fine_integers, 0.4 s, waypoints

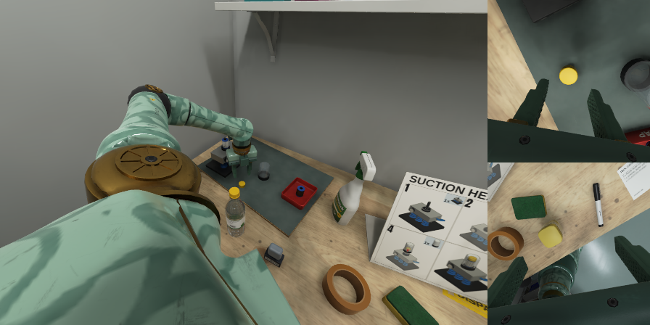R 465 -148 297, 0 0 -100, 9 -100 0, 110. L 319 567 87, 0 1 -100, 98 -21 0, 50. Base. Head 62 41. Camera 69 75 618, 36 67 -65, 88 -47 0
46491,-14773,29705,31372,1449,10,11000,31929,56669,8747,-24408,-19699,-113,4993,0,0,0,10843,7075

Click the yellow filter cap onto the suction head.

46498,-14768,29700,31375,1448,16,11000,31917,56582,2584,-24455,-19659,-116,4993,7,-2,-5,10841,7074
